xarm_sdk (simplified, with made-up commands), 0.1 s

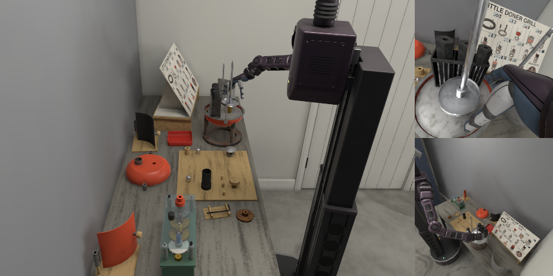R 360 -525 228, 11 35 -93, 96 -28 1, 81, tips 12 -10 103, 18 89 104, 4 89 106, -11 85 104, -24 81 89. Base. Camera 170 1115 983, 16 -84 -52, -98 -20 3
arm.set_servo_cartesian([360.3, -525.1, 228.0, 179.4, -21.3, 73.9])
arm.set_gripper_position(850)
arm.move_thumb(12.1, -10.2, 103.3)
arm.move_index(17.6, 89.1, 104.2)
arm.move_middle(3.7, 89.4, 105.5)
arm.move_ring(-10.8, 84.9, 103.5)
arm.move_little(-23.5, 81.5, 89.1)
base.move(0.0, 0.0, 0.0)

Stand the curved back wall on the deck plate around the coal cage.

arm.set_servo_cartesian([360.1, -525.0, 230.7, 179.4, -21.3, 73.9])
arm.move_thumb(12.2, -2.5, 103.9)
arm.move_index(17.4, 83.2, 104.7)
arm.move_middle(3.6, 83.7, 105.5)
arm.move_ring(-10.4, 84.0, 102.1)
arm.move_little(-23.5, 80.8, 88.8)
base.move(-0.1, 0.1, 0.0)
